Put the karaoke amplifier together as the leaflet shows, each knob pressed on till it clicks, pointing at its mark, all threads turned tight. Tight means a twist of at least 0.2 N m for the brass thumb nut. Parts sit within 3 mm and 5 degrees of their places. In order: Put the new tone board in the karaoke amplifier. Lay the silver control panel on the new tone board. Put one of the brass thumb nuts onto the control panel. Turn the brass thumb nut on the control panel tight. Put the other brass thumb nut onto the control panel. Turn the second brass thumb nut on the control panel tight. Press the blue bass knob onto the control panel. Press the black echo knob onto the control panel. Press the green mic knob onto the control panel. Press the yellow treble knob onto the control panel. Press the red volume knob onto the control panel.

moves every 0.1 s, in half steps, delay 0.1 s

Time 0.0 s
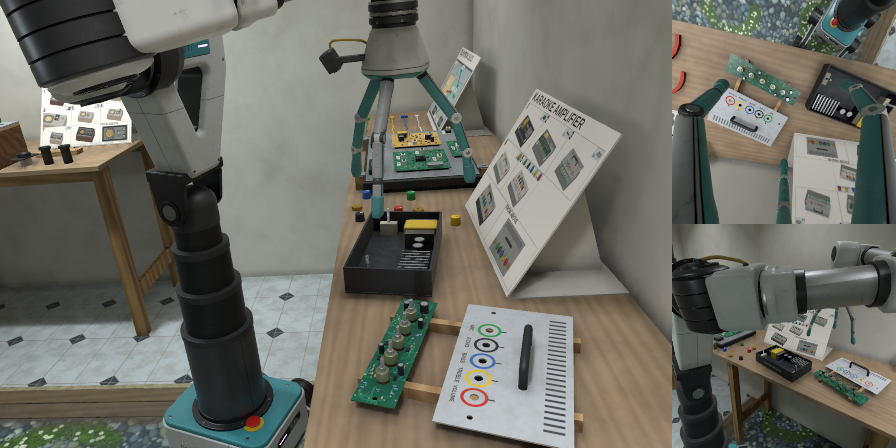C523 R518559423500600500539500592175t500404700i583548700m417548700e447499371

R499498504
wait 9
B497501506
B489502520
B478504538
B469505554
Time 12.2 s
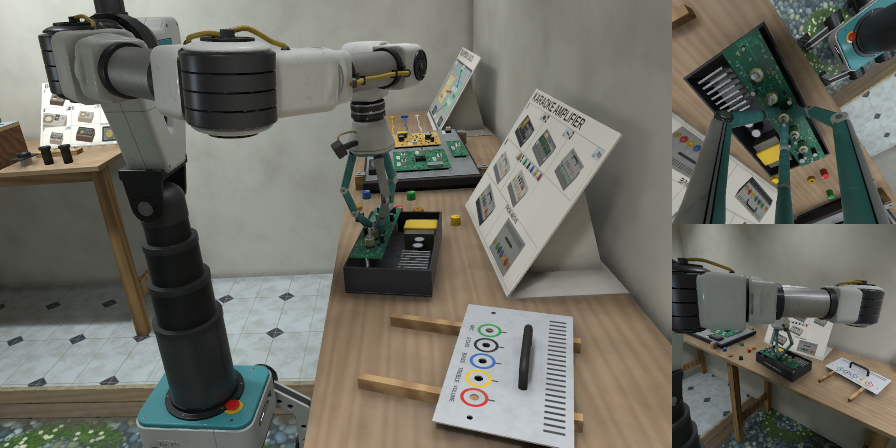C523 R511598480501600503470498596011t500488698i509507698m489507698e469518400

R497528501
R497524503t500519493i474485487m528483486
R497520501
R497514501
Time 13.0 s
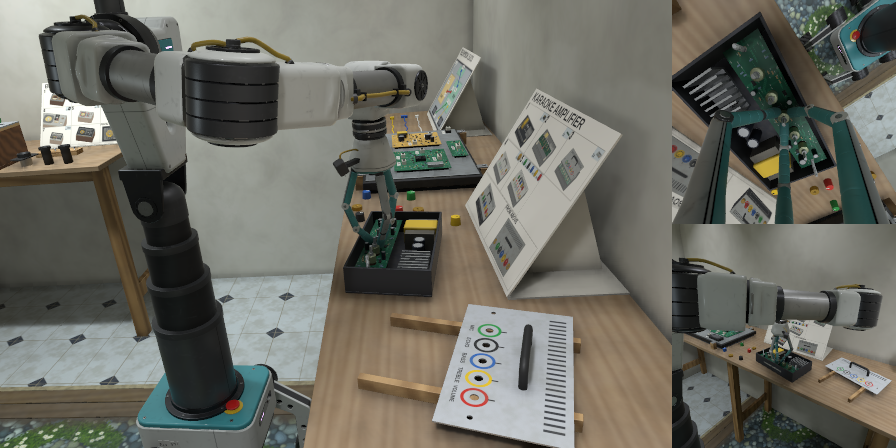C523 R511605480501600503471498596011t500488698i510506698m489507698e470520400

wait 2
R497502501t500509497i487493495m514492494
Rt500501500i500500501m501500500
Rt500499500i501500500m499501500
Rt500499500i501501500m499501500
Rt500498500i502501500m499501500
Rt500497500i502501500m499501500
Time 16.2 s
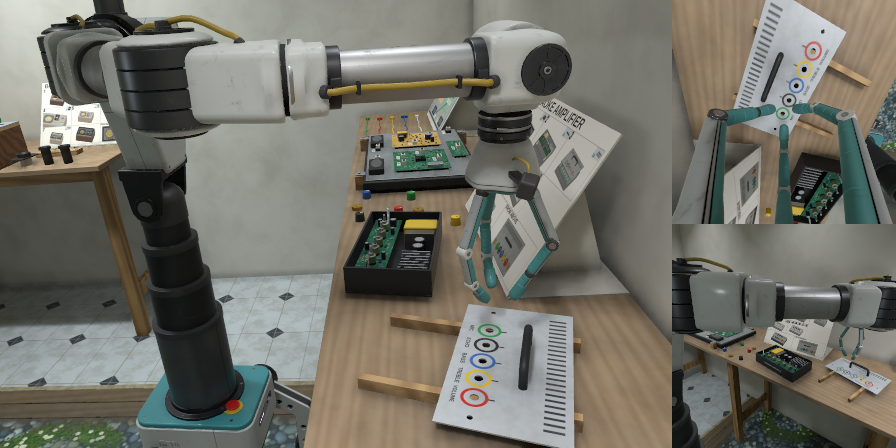C523 R547591401499600501410499544030t500479700i519511700m481511700e457514389

R519536456497486497500
R507534481
R502522494
hold
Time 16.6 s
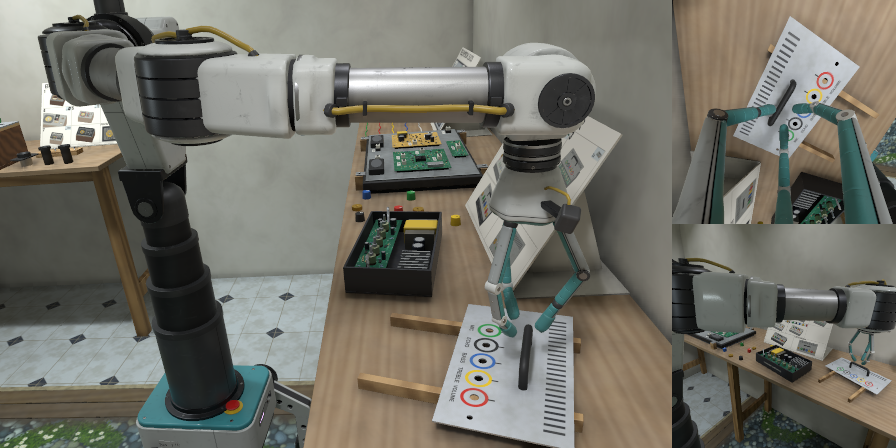C523 R551597392500600500407500537030t500479700i519511700m481511700e461517392

hold
hold
hold
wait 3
R497514501
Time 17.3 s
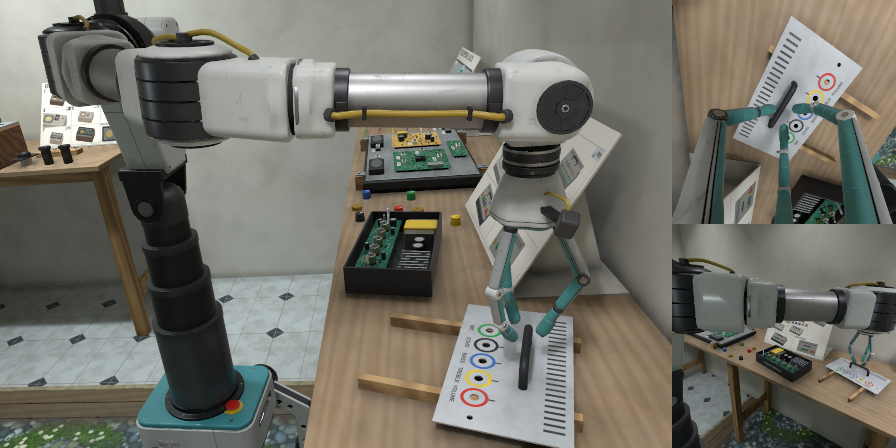C523 R551598392501600500407501537030t500479700i519511700m481511700e461517392

R498530499
R503546499499500502500
R508550497
R510544497
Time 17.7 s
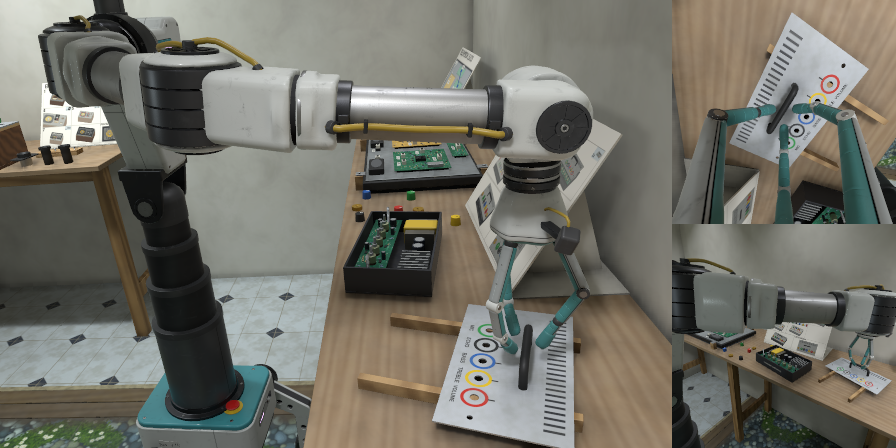C523 R551604392500600500407500537030t500479700i519511700m481511700e461519392

R509536499
R504518500
hold
hold
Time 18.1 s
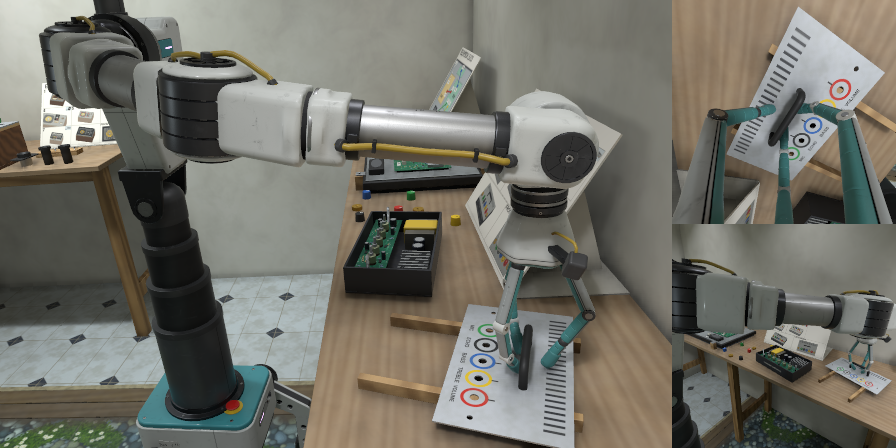C523 R553610391499600500407500537030t500479700i519511700m481511700e464522395

hold
R497498503t500512500
Rt500522493
Rt500523492
Rt500522490
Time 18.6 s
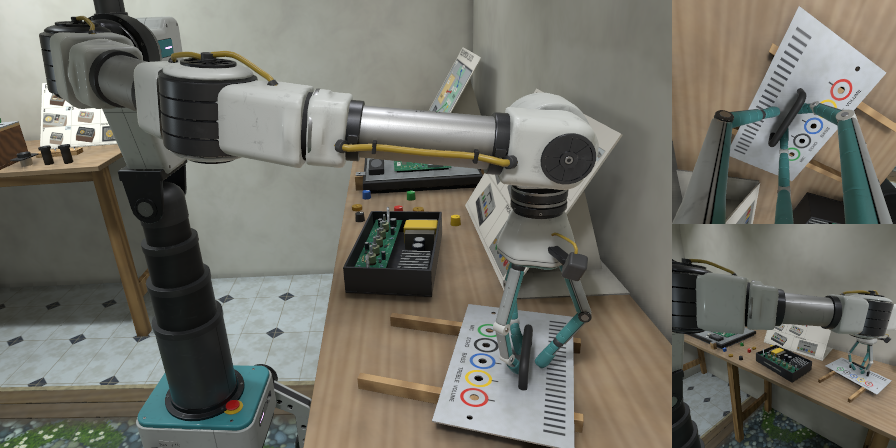C523 R553610391500600500407500537022t500491698i519511700m481511700e464523395

Rt500518493
Rt500518492
Rt500518490
Rt500519488
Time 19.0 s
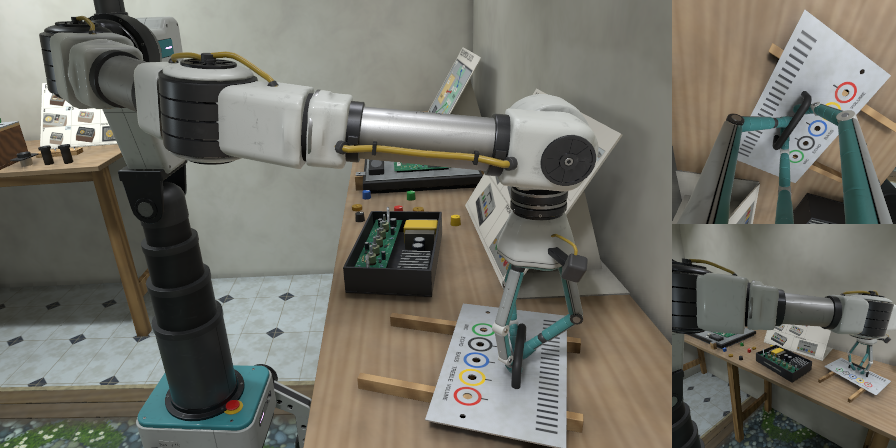C523 R553610391500600500407500537026t500512689i519513700m481513700e464523395

Rt500520487
Rt500520487m500494500
Rt500520486
Rm501492499
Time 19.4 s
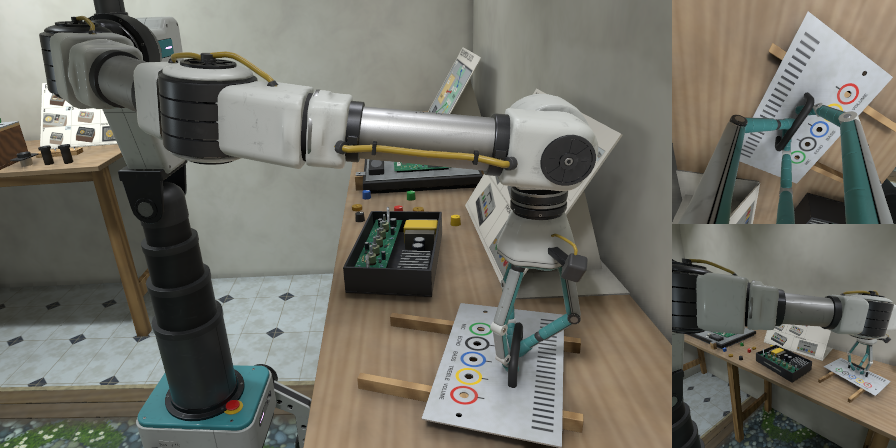C523 R553610391500600500407500537032t500517688i519517700m481517700e464523395

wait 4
R497494503
hold
hold
hold
R499476504
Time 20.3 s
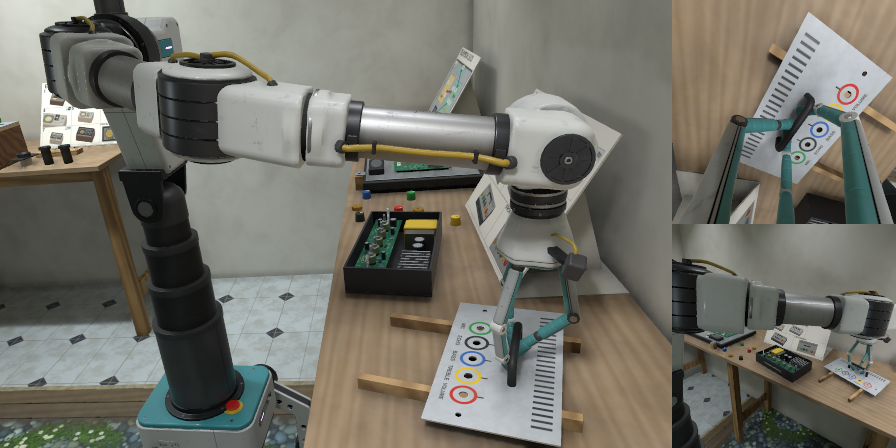C523 R553610391500600500407500537032t500517688i519517699m481517699e464523395

R499454504
R499420504
R497396503500498500500
R496374505
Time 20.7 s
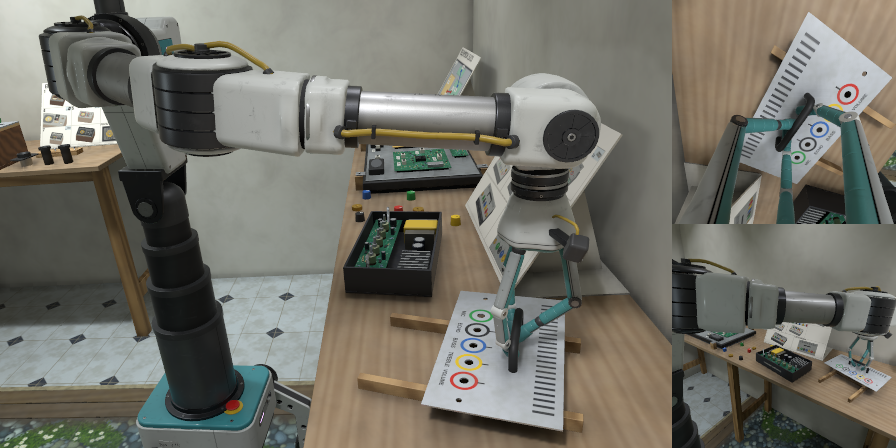C523 R553603391500600500407500537032t500517687i519517699m481517699e463520394

R493364512500496500500
R487368536e493442495
R480384565502496501500e491446495
R470418598501496503500e489464494
